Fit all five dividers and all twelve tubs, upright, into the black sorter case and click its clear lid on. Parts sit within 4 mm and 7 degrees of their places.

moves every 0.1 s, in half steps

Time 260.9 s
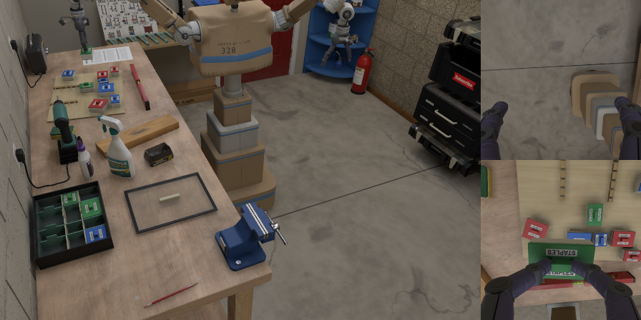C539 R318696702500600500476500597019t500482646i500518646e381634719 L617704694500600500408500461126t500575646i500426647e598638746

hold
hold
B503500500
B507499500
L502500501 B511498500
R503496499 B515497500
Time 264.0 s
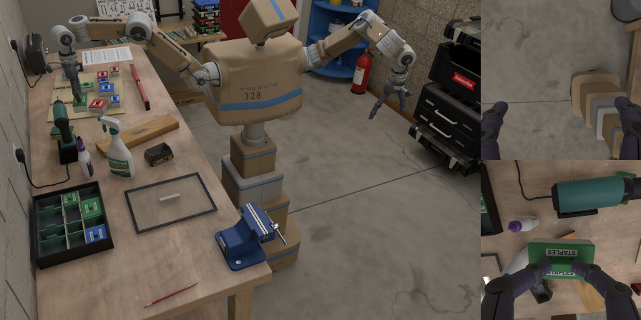C539 R347696585500600500475500597019t500482646i500518646e410634602 L646705580500600500408500460126t500575646i500426647e626638631

B548492501
B544493501
B542493501
B539493500
B537494500
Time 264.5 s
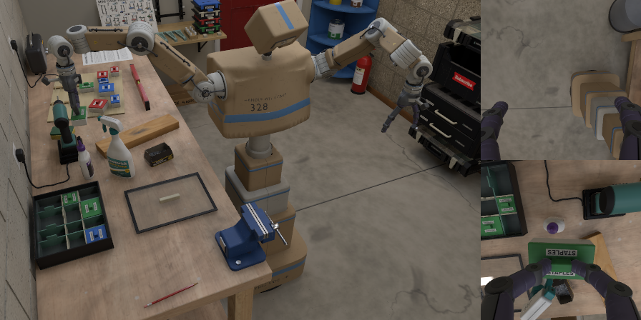C539 R353696562500600500474500597019t500482646i500518646e416634580 L652704558500600500408500460126t500575646i500426647e632638609

B533495500
B531495501
B526495501
B523496500
B519497500
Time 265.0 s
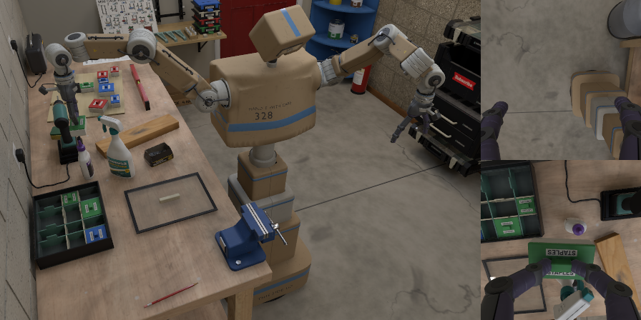C539 R356696547500600500474500597019t500482646i500518646e420634565 L656705544500600500408500460126t500575646i500426647e636638595

B515498500
B512498500
B507499500
hold
hold
